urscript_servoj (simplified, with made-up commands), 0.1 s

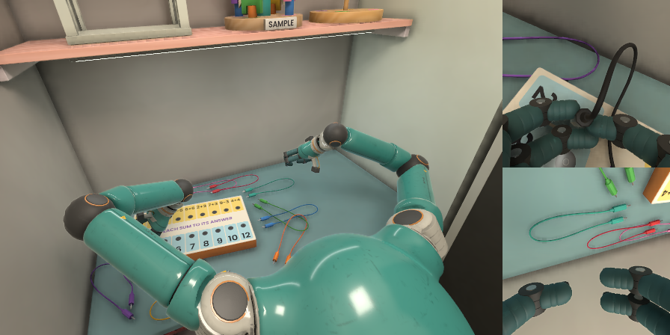R joints 94 74 -29 124 69 -88 -18, 572 -180 192, 66 20 -72, -1 97 26, 22, tips 0 -20 129, 12 19 131, -12 19 131. L joints 141 74 -119 106 76 -100 -105, 531 414 68, 4 73 -68, 94 21 28, 0, tips 0 8 129, 12 -13 132, -12 3 128. Torso joints 300. Base. Camera -167 269 716, 79 -30 -54, -37 -93 -4
right: servoj([1.6380, 1.2959, -0.4997, 2.1704, 1.1994, -1.5376, -0.3169])
right: rq_move(210)
right: set_thumb([0.000, -0.020, 0.129])
right: set_index([0.012, 0.019, 0.131])
right: set_middle([-0.012, 0.019, 0.131])
left: servoj([2.4625, 1.2967, -2.0854, 1.8504, 1.3345, -1.7476, -1.8333])
left: rq_move(255)
left: set_thumb([0.000, 0.008, 0.129])
left: set_index([0.012, -0.013, 0.132])
left: set_middle([-0.012, 0.003, 0.128])
set_torso([0.300])
set_base([0.000, 0.000, 0.0000])

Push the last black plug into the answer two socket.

right: servoj([1.6393, 1.2940, -0.5012, 2.1686, 1.1985, -1.5383, -0.3175])
left: servoj([2.4541, 1.2959, -2.0873, 1.8476, 1.3307, -1.7396, -1.8318])
left: set_thumb([0.000, -0.005, 0.121])
left: set_index([0.012, 0.009, 0.117])
left: set_middle([-0.012, 0.009, 0.123])
